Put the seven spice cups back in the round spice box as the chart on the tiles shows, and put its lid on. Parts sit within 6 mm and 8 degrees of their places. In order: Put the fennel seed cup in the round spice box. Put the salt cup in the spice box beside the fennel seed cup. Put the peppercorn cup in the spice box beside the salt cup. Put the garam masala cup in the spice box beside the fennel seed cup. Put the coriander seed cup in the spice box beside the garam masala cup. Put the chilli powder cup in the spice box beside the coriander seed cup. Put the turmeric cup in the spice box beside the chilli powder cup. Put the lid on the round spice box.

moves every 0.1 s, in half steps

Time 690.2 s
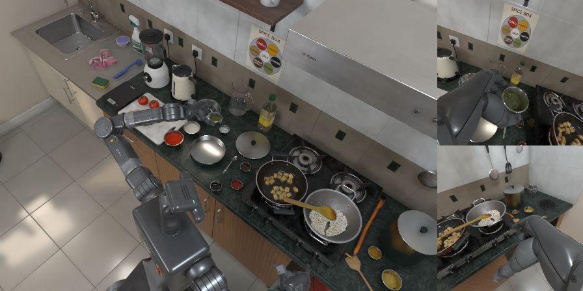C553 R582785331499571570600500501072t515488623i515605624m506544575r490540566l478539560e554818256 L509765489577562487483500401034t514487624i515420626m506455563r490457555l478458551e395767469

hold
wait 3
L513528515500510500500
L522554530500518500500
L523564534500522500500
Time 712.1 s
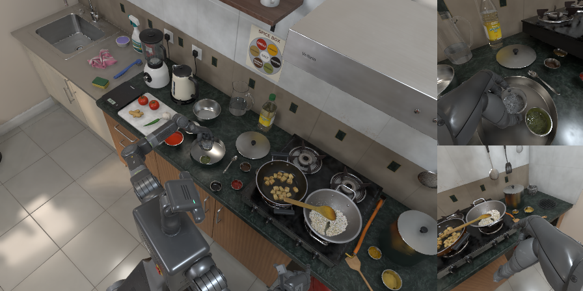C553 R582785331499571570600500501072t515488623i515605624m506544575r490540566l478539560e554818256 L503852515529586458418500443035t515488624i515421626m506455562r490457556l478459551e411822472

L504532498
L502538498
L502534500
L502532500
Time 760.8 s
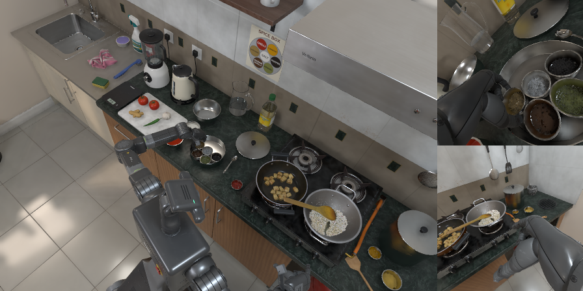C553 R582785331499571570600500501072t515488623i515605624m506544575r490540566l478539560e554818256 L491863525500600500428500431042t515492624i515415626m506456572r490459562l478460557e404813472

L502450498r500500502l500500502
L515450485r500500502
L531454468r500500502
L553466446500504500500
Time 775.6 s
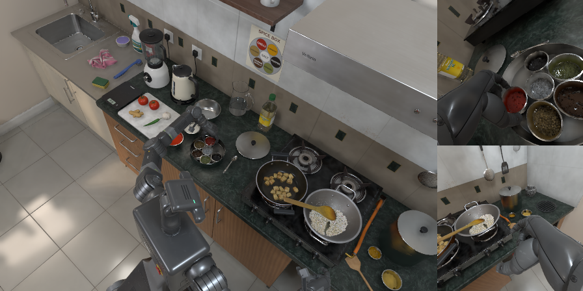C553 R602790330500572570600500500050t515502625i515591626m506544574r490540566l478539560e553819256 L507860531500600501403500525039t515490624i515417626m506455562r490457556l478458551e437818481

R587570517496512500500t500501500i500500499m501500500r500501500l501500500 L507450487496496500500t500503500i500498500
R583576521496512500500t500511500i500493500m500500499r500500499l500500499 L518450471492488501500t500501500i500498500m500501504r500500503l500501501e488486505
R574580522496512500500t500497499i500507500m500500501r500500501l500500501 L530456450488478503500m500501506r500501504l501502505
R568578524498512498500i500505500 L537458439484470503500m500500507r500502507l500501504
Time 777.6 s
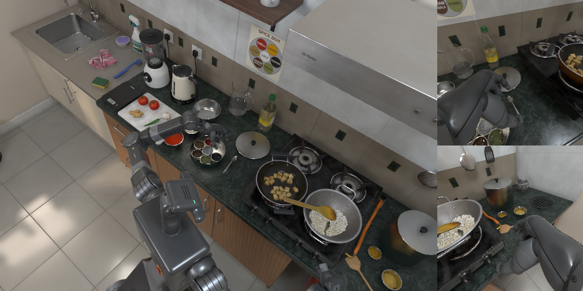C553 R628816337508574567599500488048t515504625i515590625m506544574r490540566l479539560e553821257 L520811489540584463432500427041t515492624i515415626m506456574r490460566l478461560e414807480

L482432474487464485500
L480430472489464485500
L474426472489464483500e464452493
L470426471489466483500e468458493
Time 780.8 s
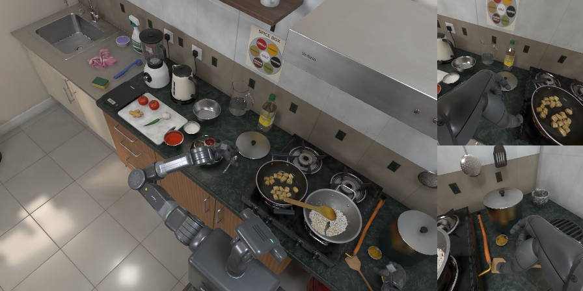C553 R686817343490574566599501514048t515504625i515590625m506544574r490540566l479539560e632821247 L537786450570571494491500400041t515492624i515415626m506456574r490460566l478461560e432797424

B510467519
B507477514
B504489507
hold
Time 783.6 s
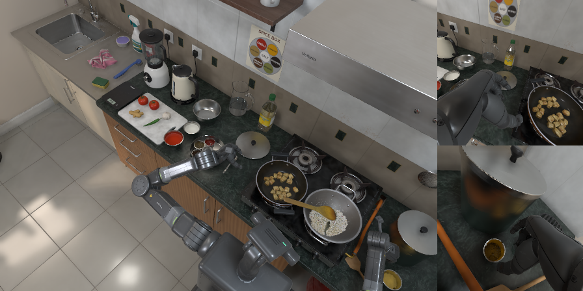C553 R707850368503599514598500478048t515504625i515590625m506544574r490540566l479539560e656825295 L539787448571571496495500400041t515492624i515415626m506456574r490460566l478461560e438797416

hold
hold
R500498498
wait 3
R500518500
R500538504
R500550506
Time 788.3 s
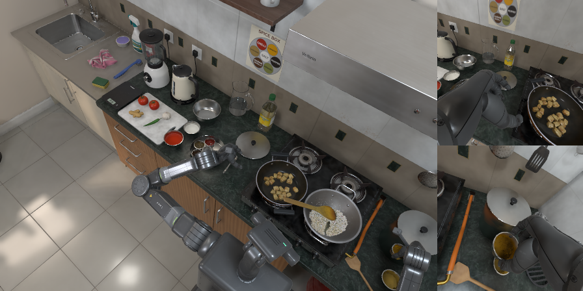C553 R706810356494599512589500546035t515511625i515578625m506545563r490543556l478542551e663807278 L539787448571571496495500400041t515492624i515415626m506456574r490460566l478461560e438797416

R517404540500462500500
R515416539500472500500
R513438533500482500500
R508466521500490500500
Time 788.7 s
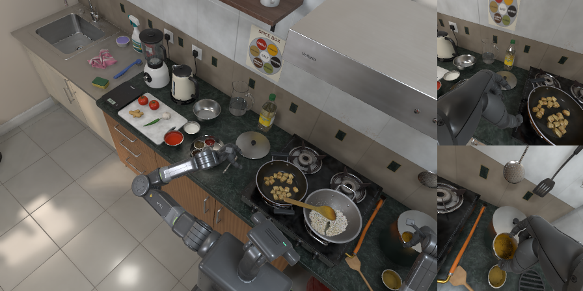C553 R709794363491599510577501564035t515511625i515578625m506545563r490543556l478542551e665797292 L539787448571571496495500400041t515492624i515415626m506456574r490460566l478461560e438797416

hold
R500498498
hold
hold
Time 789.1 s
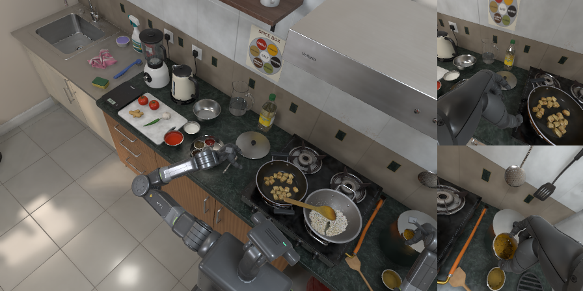C553 R710792364491599510576501565035t515511625i515578625m506545563r490543556l478542551e666796294 L539787448571571496495500400041t515492624i515415626m506456574r490460566l478461560e438797416

B500501500
B500506500
B500512500
B501519499
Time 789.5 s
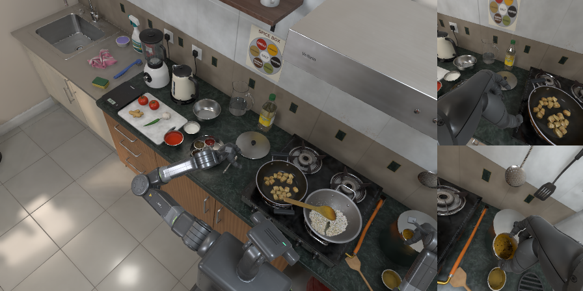C553 R709793365490599510576501565035t515511625i515578625m506545563r490543556l478542551e664796295 L538787449570571496495500400041t515492624i515415626m506456574r490460566l478461560e436797417

R492494505500500498500 B501526499
B501533499
B501538499
B501543498
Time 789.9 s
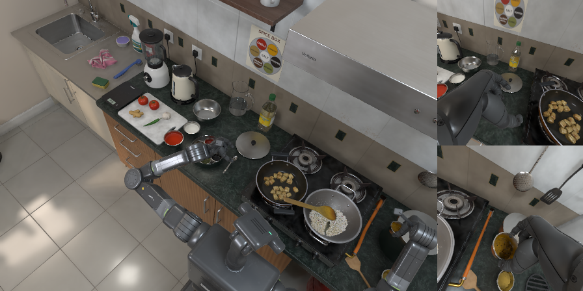C553 R698792373491599511576500565035t515511625i515578625m506545563r490543556l478542551e654796303 L528787457571571496495500400041t515492624i515415626m506456574r490460566l478461560e427797426

B502549498
B502553498
B502557499
R498498502 B501562498
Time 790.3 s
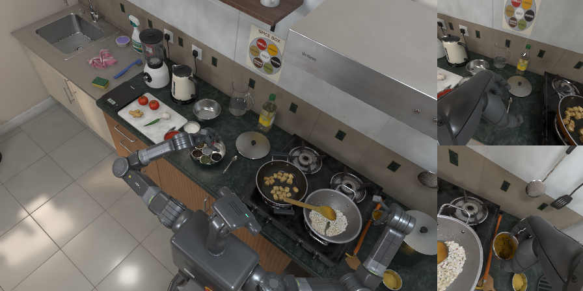C553 R682792386491599511576500564035t515511625i515578625m506545563r490543556l478542551e637797316 L512787471571571496494500400041t515492624i515415626m506456574r490460566l478461560e411797440

B502566498
B502568497
B502569498
B502572498
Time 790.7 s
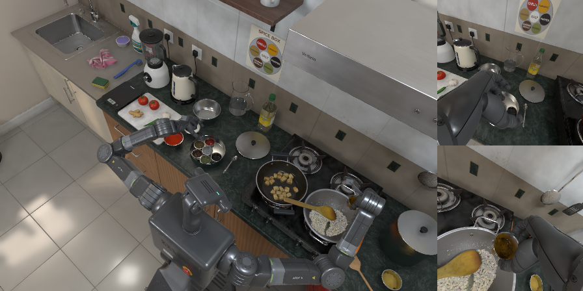C553 R660792403491599511577500564035t515511625i515578625m506545563r490543556l478542551e615797333 L492787489571571495493500400041t515492624i515415626m506456574r490460566l478461560e390797458

B502573498
B502572497
B502573497
B503571498
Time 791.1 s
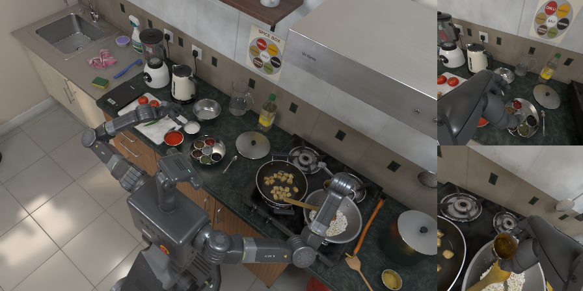C553 R638792421491599511577500563035t515511625i515578625m506545563r490543556l478542551e592797352 L469787509571571495493500400041t515492624i515415626m506456574r490460566l478461560e367797479

B502569498
B502567498
B502564498
R500498496 B502561498
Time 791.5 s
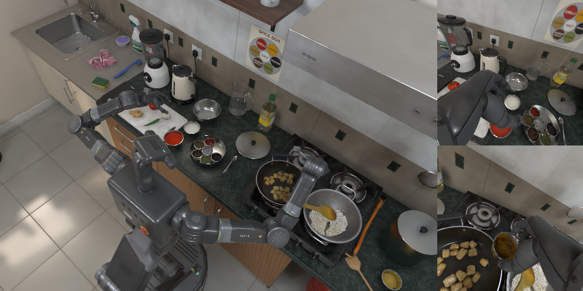C553 R616792439492599511578500563035t515511625i515578625m506545563r490543556l478542551e570797369 L448787527571571494492500400041t515492624i515415626m506456574r490460566l478461560e347797498

B502557498
B502553498
B501547499
B501543499
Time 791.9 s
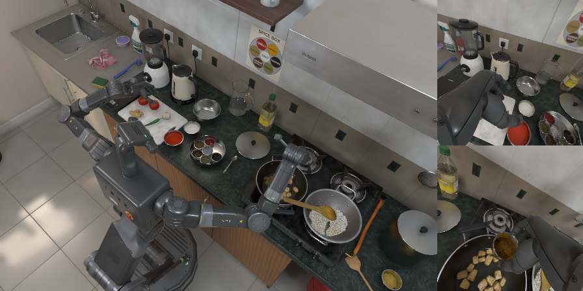C553 R599792453492599511578500563035t515511625i515578625m506545563r490543556l478542551e553797384 L432787542571571494491500400041t515492624i515415626m506456574r490460566l478461560e330797513

B501536499
B501530499
B501524499
B501518499
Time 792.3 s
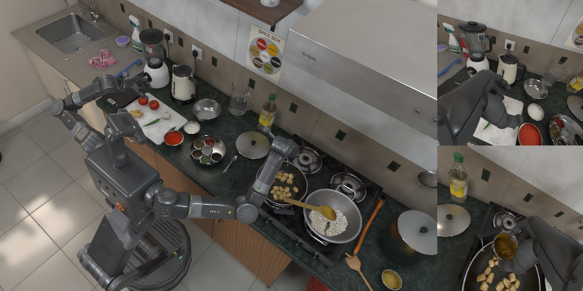C553 R589792461492599511578500562035t515511625i515578625m506545563r490543556l478542551e543797392 L422787551571571494491500400041t515492624i515415626m506456574r490460566l478461560e320796522

B500511499
hold
hold
hold
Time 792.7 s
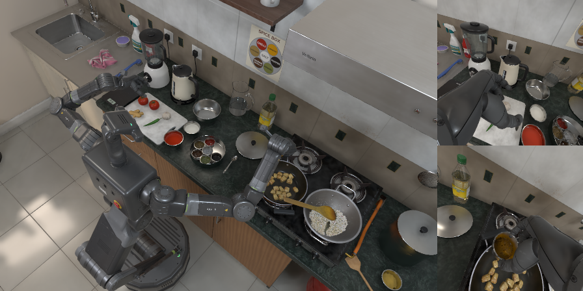C553 R587792462492599511578500562035t515511625i515578625m506545563r490543556l478542551e541797393 L420787553571571493491500400041t515492624i515415626m506456574r490460566l478461560e318796524

hold
hold
hold
hold
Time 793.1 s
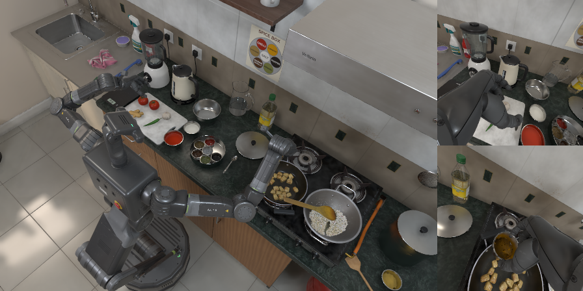C553 R588792462492599511578500562035t515511625i515578625m506545563r490543556l478542551e541797393 L421787552570571494491500400041t515492624i515415626m506456574r490460566l478461560e318797524

hold
hold
R481514514500494500500
R459530533500486500500
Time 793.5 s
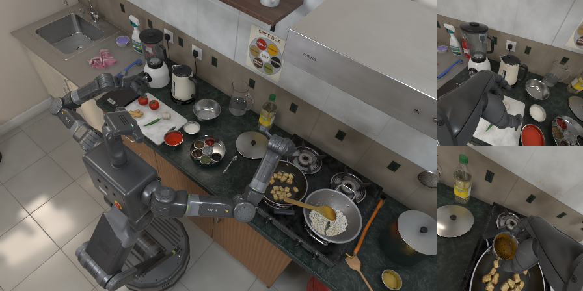C553 R585794464491599511577500564035t515511625i515578625m506545563r490543556l478542551e541797393 L421787552570571494491500400041t515492624i515415626m506456574r490460566l478461560e318797524

R440546551500476500500
R433552559500470500500
R427558562500464500500
R427556560500462500500
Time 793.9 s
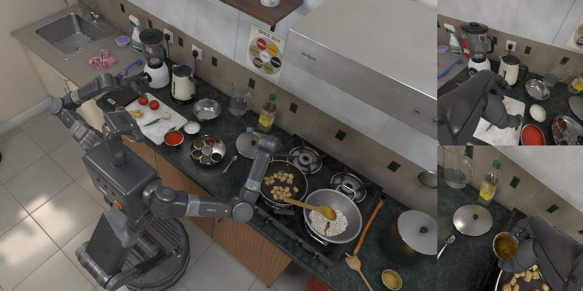C553 R572805476490599508561500579035t515511625i515578625m506545563r490543556l478542551e539805396 L421787552570571494491500400041t515492624i515415626m506456574r490460566l478461560e318797524

R429554558500462500500
R433552557500462500500
R435552555500462500500
R437550553500462498500
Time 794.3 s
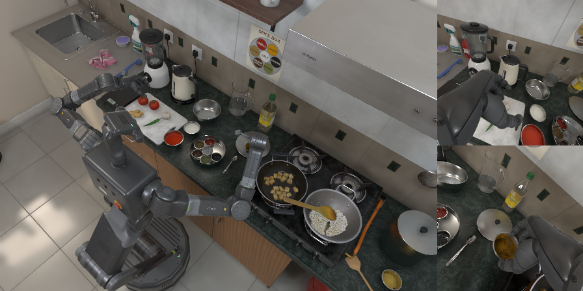C553 R558816487489599505538500592035t515511625i515578625m506545563r490543556l478542551e537812401 L421787552570571494491500400041t515492624i515415626m506456574r490460566l478461560e318797524

R438550551500462498500
R438548551500462500500
R440550551500462500500
R437550553500460500500
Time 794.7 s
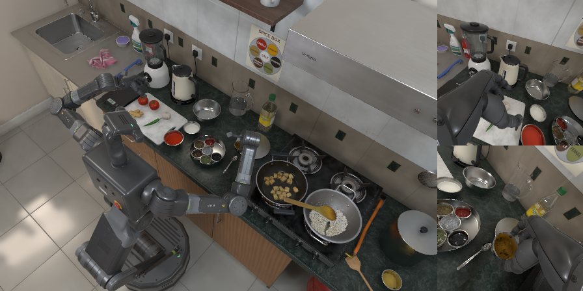C553 R546826498489599501512500599035t515511625i515578625m506545563r490543556l478542551e534817407 L421787553570571494491500400041t515492624i515415626m506456574r490460566l478461560e318797524

R435552553500460498500
R435554555500462500500
R433558557500462500500
R431560557502464500500
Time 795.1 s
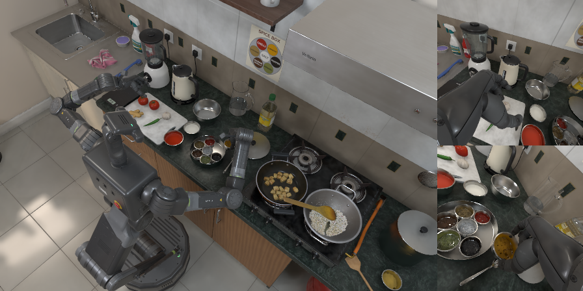C553 R533838509489599498485500599035t515511625i515578625m506545563r490543556l478542551e530821417 L421787553570571494491500400041t515492624i515415626m506456574r490460566l478461560e318797524

R431560557502466498500
R433562553502470498500
R451552540500478500500
R470540524500486500500
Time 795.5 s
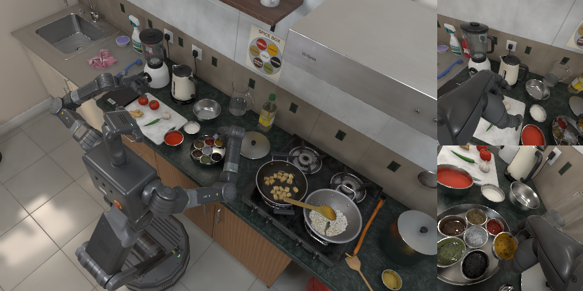C553 R521850519490599496467501594035t515511625i515578625m506545563r490543556l478542551e523825426 L420787553571571493491500400041t515492624i515415626m506456574r490460566l478461560e318797524

R487522511
R496508502502498500500
R500498496
R500496496
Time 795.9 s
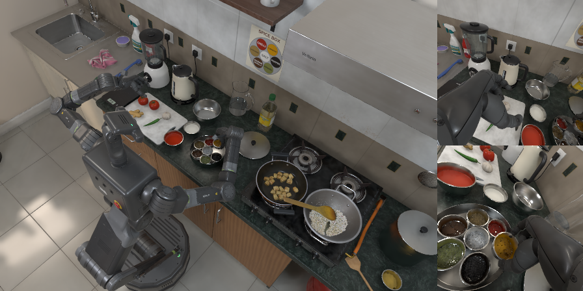C553 R520852520490599496465500594035t515511625i515578625m506545563r490543556l478542551e522826428 L421787553570571493491500400041t515492624i515415626m506456574r490460566l478461560e318797524

hold
hold
hold
R502496496
Rt502513499r500501500
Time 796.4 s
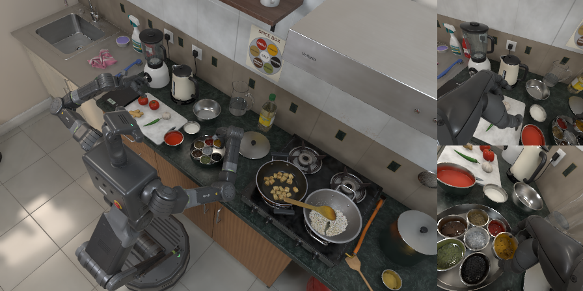C553 R520851520490599496465500594035t515511625i515578625m506545563r490543556l478542551e522826428 L421787553571571493491500400041t515492624i515415626m506456574r490460566l478461560e318797524

hold
hold
R500514502
R500528506
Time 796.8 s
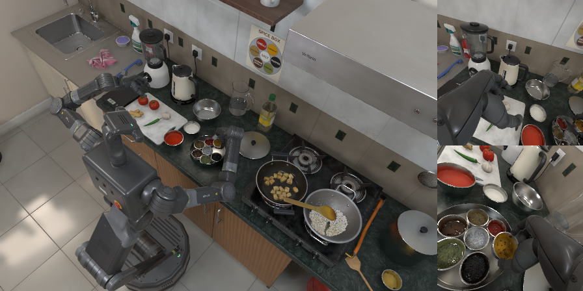C553 R520852520490599497465500594036t516511625i515578625m506545563r490543556l478542551e522826428 L421787553571571493491500400041t515492624i515415626m506456574r490460566l478461560e318797524

R500538504
R500534500
R500532498500502498500t499513499
R500530498
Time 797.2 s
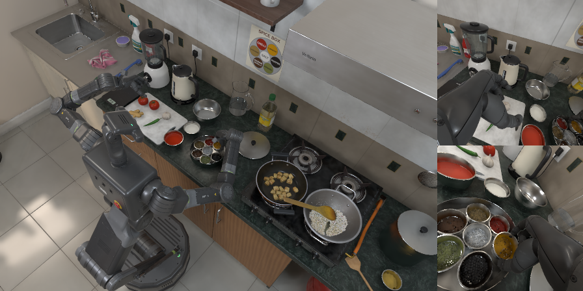C553 R520860521490599496465500594036t516511625i515578625m506545563r490543556l478542551e520829427 L421787553571571493491500400041t515492624i515415626m506456574r490460566l478461560e318797524

R500524498500500500500
R500518498
R500516498
R500514498
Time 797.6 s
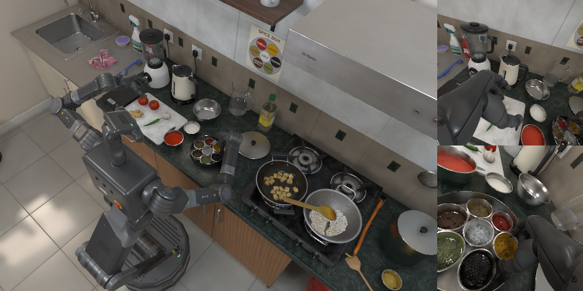C553 R520864521490599496465500594035t515511625i515578625m506545563r490543556l478542551e519831427 L421787553571571493491500400041t515492624i515415626m506456574r490460566l478461560e318797524

hold
hold
hold
Rt501506500i501494500
Rt501500500i500499500
